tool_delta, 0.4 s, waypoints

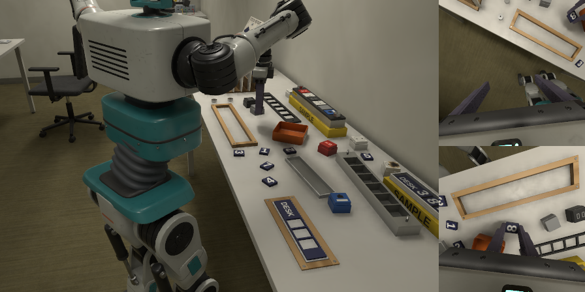R 154 493 1263, 0 100 0, 20 -1 98, 35. L -187 324 1326, 0 100 0, 72 0 -69, 128. Base. Camera 568, 0 46 89, 100 0 0

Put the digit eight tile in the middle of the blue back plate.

R476452468501501448490 L500500500 B499500499
